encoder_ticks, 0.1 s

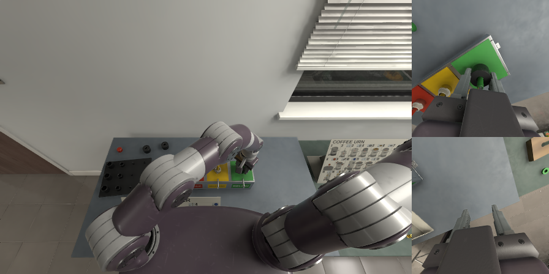R joints 65 19 47 108 2 5 -51, 178 -438 984, 1 -1 -100, -28 -96 0, 52. L joints -48 65 17 61 0 38 6, 391 -179 930, 0 1 -100, -68 -74 -1, 42. Torso joints 869. Base. Head 0 55. Camera 13 -1 1734, 57 0 -82, 0 -100 0
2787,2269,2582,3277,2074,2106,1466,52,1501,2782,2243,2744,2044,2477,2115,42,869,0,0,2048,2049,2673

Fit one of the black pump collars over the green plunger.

2787,2271,2582,3275,2074,2108,1466,52,1502,2792,2238,2731,2051,2486,1806,37,869,0,0,2048,2051,2674
